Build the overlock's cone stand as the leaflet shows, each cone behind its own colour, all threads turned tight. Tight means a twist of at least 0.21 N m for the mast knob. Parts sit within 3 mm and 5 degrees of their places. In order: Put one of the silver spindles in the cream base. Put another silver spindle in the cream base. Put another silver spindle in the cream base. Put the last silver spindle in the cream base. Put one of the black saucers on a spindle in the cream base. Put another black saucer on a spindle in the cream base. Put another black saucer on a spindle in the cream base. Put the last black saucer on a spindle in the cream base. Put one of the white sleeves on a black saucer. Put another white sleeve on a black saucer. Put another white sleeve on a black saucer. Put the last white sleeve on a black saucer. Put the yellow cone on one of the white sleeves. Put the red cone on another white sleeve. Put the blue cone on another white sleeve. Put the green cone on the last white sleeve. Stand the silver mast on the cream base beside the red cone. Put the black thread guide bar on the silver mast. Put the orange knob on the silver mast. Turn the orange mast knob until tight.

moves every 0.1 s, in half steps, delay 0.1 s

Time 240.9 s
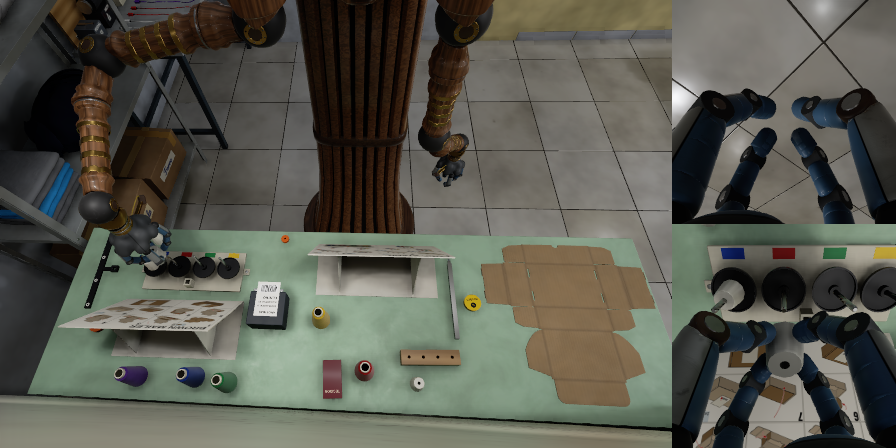C563 R340756355500600500567500426031t500475677i526500677m500526677r475500677e332655454 L616891510500600500400500506029t500524678i525500679m500475679r475500679e568747457

R501510512
R502524521
R502528521
R502528516
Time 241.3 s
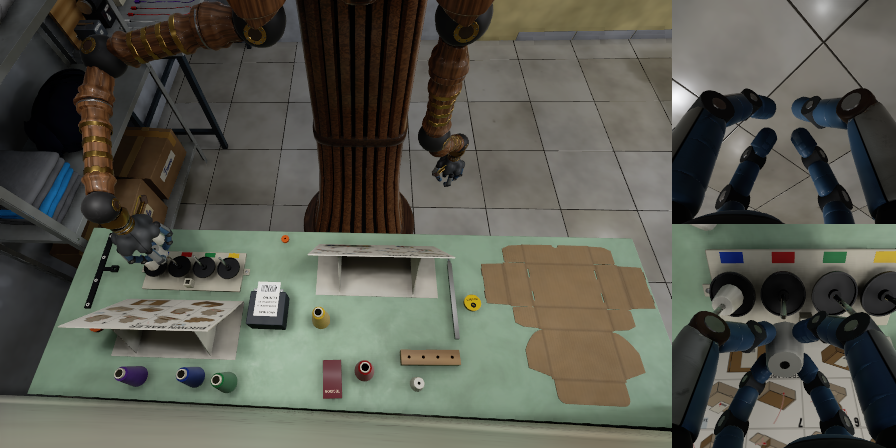C563 R340759357500600500567500426031t500475677i526500677m500526677r475500677e332656456 L616891510500600500400500505029t500524678i525500679m500475679r475500679e568747457

R502526510
R502520505
R501510503e500500500
hold
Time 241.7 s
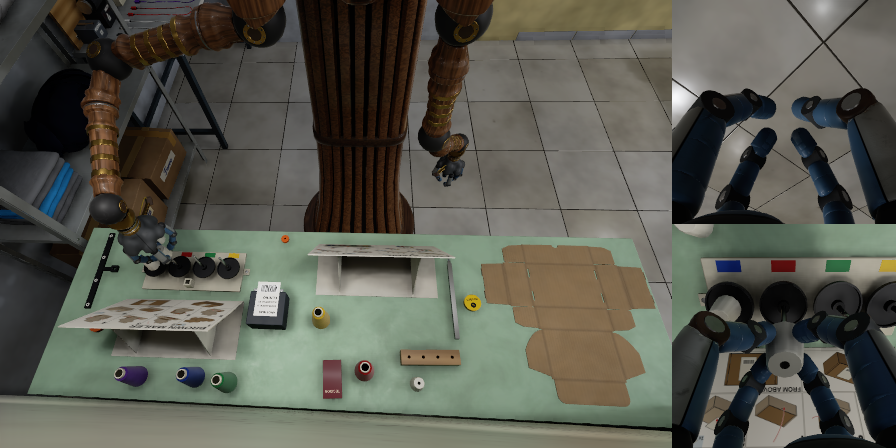C563 R340766359500600500567500426031t500475677i526500677m500526677r475500677e333660457 L616891510500600500400500505029t500524678i525500679m500475679r475500679e568747457

hold
hold
R504508502
R504520502
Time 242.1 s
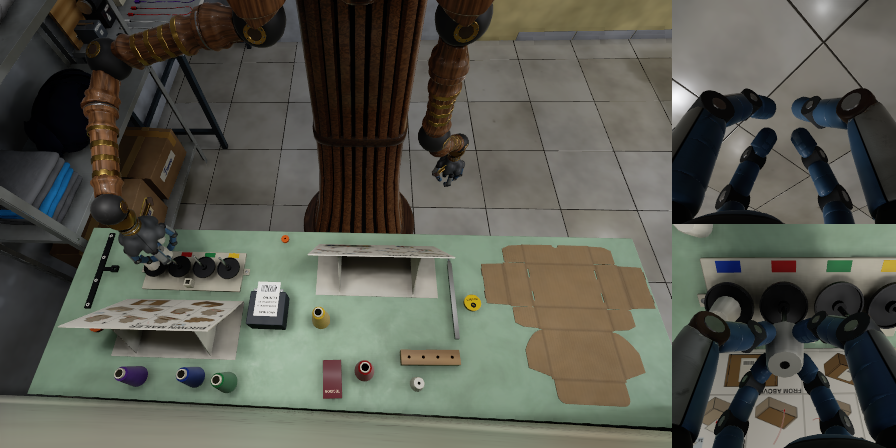C563 R340766359500600500567500426031t500475677i525500677m500526677r475500677e333660456 L616891510500600500400500505029t500524678i525500679m500475679r475500679e568747457

R502532501
R502542501
R503550499
R503556499
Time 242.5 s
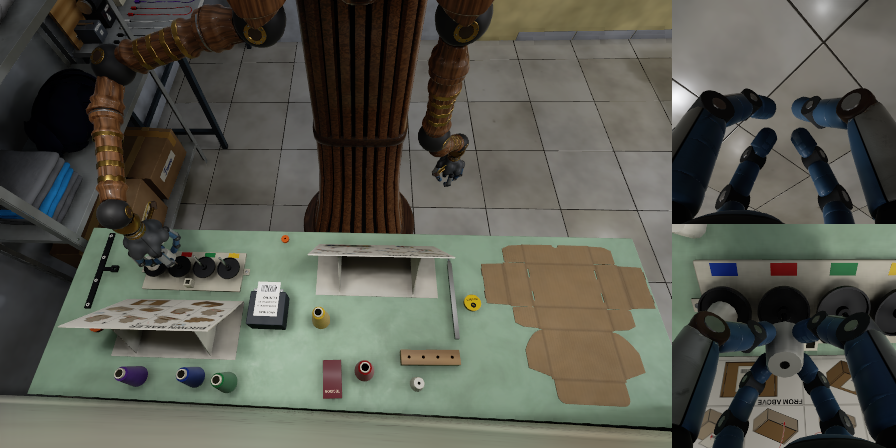C563 R340775359501600500567500426031t500475677i526500677m500526677r475500677e335666455 L616891510500600500400500505029t500524678i525500679m500475679r475500679e568747457

R502552501e509528489
R502546501e507522488
R500534500
R504524502m499468480r530498482
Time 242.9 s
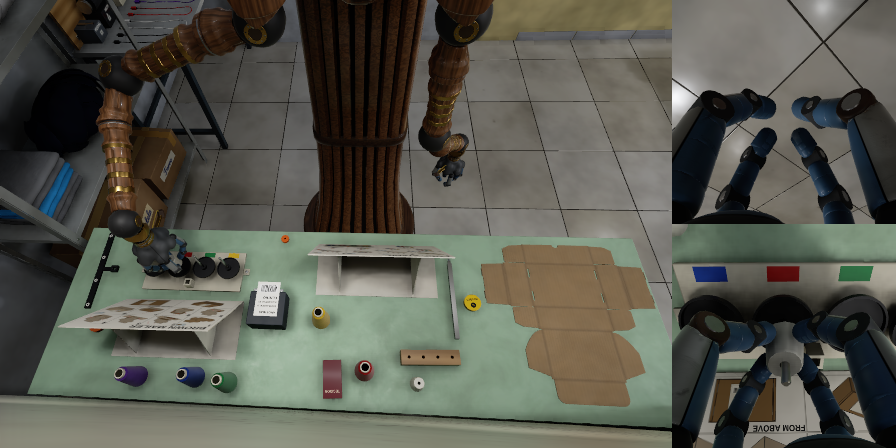C563 R340786359501600501567500426031t500475677i525500677m500526677r475500677e337672452 L616891510500600500400500505029t500524678i525500679m500475679r475500679e569747457

R503510503
R501502503
hold
hold
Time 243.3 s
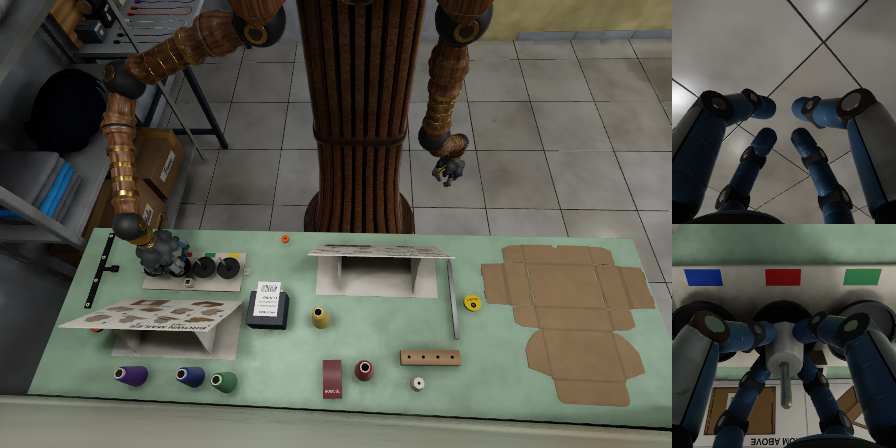C563 R340789359500600500567500426031t500475677i525500677m500526677r475500677e337673452 L616891510500600500400500505029t500524678i525500679m500475679r475500679e569747457

Rt500512494i483500491m500483491r516499492
Rt500501500i499500500m500499500r501500500
Rt500499500i501500500m500501500r499500500
Rt500498500i501500500m500501500r499500500
Rt500498499i501500499m500501499r499500499
Rt500498499i502500499m500502499r498500499
Rt500492500i507500500m500507500r493500500
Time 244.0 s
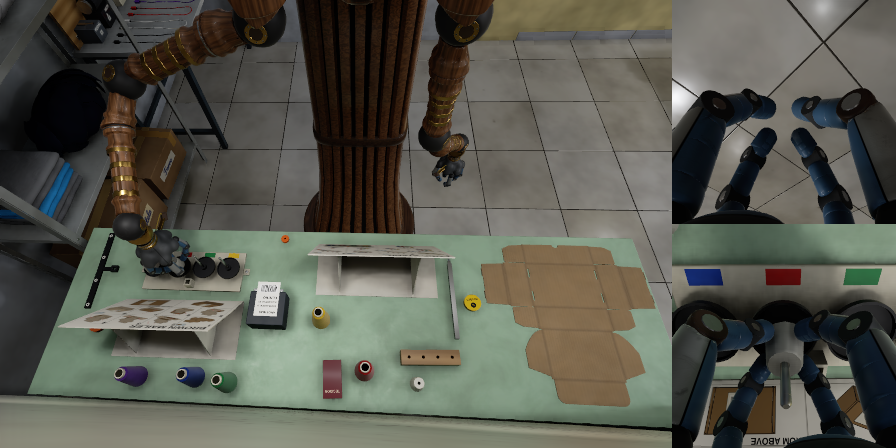C563 R340789359500600500567500426037t500472678i528500678m500529678r472500677e337673452 L616891510500600500400500505029t500524678i525500679m500475679r475500679e568747457

Rt500493501i509500501m500508501r491500501
Ri507500501m500505501r494500501
Rt500498501i503500501m500502501r497500501
R502484501
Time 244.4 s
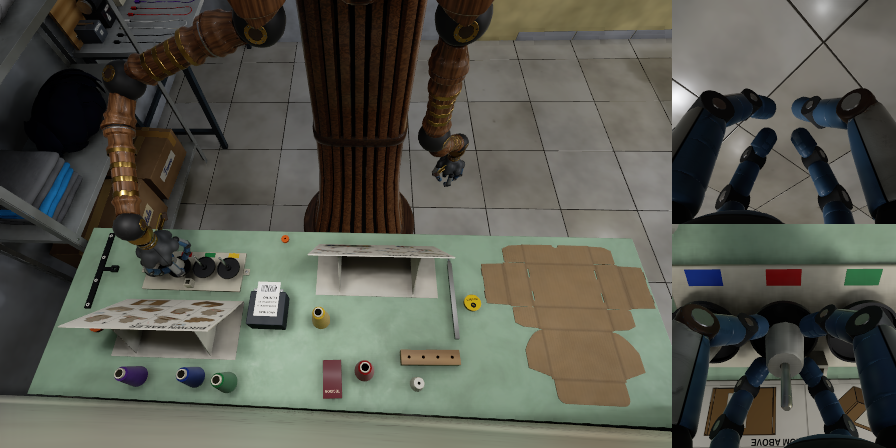C563 R340789359500600500567500426050t500465678i536500678m500535678r465500678e337673452 L616891510500600500400500505029t500524678i525500679m500475679r475500679e568747457

R502460501
R501434503
R501412503e485450515
R493402512e483440523
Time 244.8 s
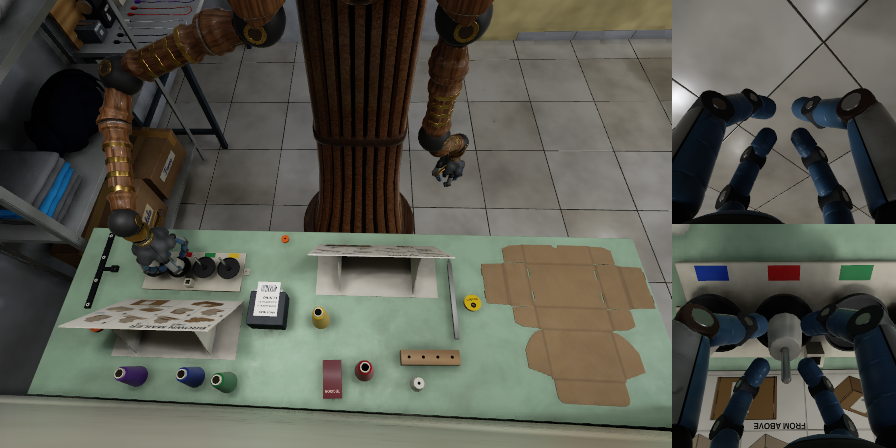C563 R340779359500600500567500426052t500465679i536500679m500536679r464500678e335665455 L616891510500600500400500505029t500524678i525500679m500475679r475500679e569747457

R478406525501498498500e486440533
R458432545501494498500
R440468563500492500500
R430498574500492500500
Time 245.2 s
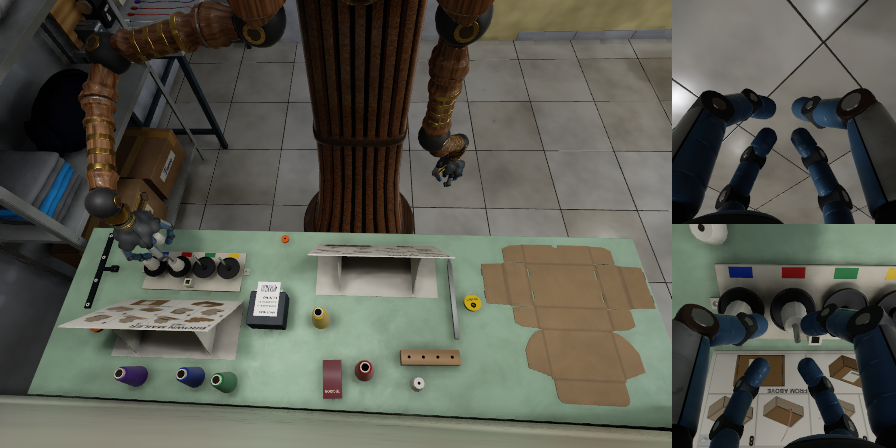C563 R335762364500600500569500428052t500465679i536500679m500536679r464500678e333656462 L616891510500600500400500505029t500524678i525500679m500475679r475500679e568747457

R429516578501492498500
R430522574501490498500e508498552
R434522569500492500500e507498543
R446518557501494503500e507500534
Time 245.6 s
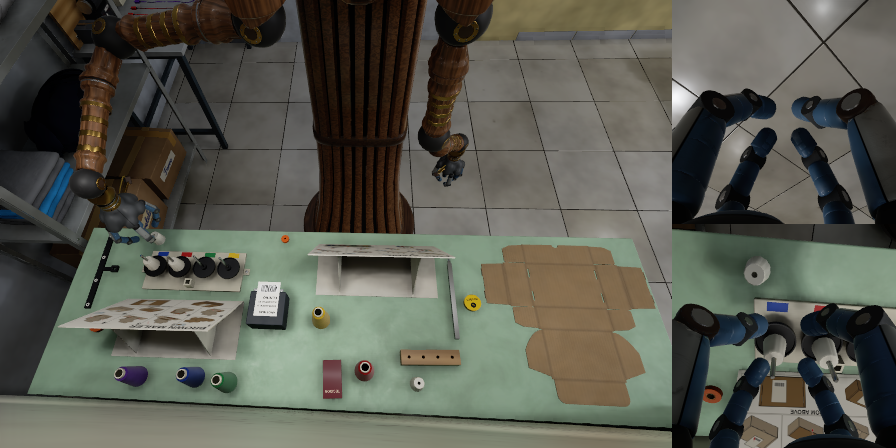C563 R317765382501600500575499433052t500465679i536500679m500536679r464500678e334655478 L616891511500600500400500505029t500524678i525500679m500475679r475500679e568747457

R465512539501496503500
R481506524
R493502510500498500500
hold
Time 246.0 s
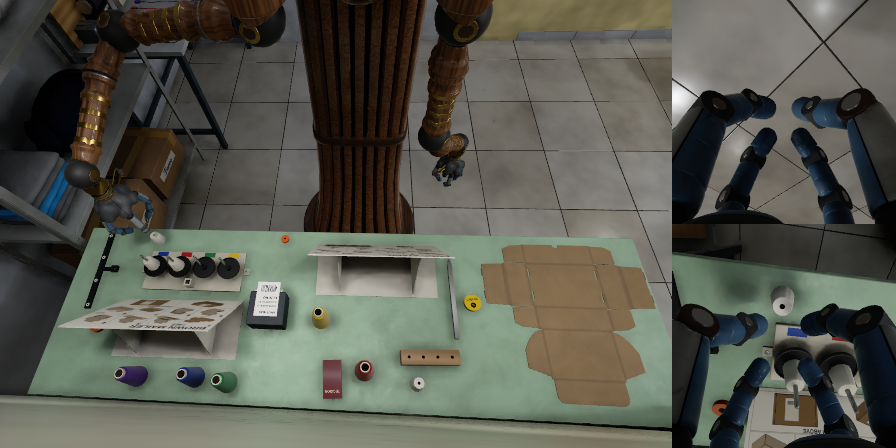C563 R310768390500600500576500435051t500465679i536500679m500536679r464500678e335655481 L616891511500600500400500505029t500524678i525500679m500475679r475500679e568747457

hold
hold
hold
R502522501
R502548501
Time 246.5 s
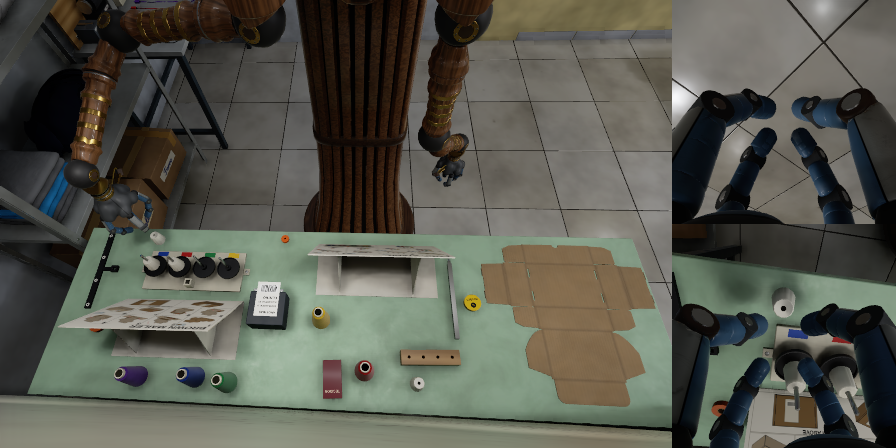C563 R309769390500600500577500436051t500465679i536500679m500536679r464500678e335657481 L616891511500600500400500505029t500524678i525500679m500475679r475500679e568747457

R503570499
R500580500e507546479
R504574502e507540479
R502560501
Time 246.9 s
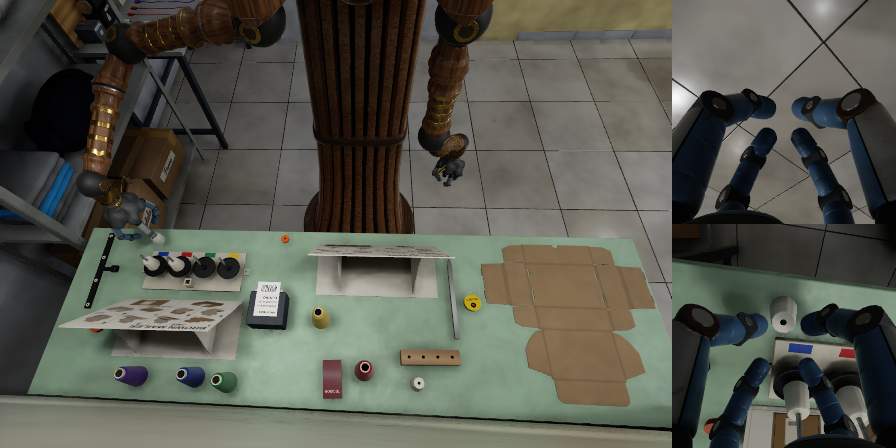C563 R309785390501600500577499436051t500465679i536500679m500536679r464500678e337667477 L616891511500600500400500505029t500524678i525500679m500475679r475500679e568747457

R502552501
R504548502
R502540501
R502532501
